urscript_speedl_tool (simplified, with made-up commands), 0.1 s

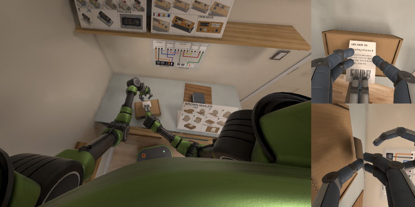R -75 834 403, -18 33 93, -7 -94 32, 0, tips 0 -6 145, 12 7 146, -12 7 146. L -87 812 480, 0 100 0, 99 0 16, 34, tips 0 26 146, 12 -25 147, -12 -25 147. Base. Camera 985, 0 89 47, 100 0 0

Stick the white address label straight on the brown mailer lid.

right: speedl(in_tool([0.003, -0.052, -0.002, 0.39, -0.01, 0.04]), a=5)
right: rq_move(254)
right: set_thumb([0.000, 0.000, 0.000])
right: set_index([0.000, 0.000, 0.000])
right: set_middle([0.000, 0.000, 0.000])
left: speedl(in_tool([0.000, 0.000, 0.000, 0.00, 0.00, 0.00]), a=5)
left: rq_move(187)
left: set_thumb([0.000, 0.000, 0.000])
left: set_index([0.000, 0.000, 0.000])
left: set_middle([0.000, 0.000, 0.000])
set_base([0.000, 0.000, 0.00])
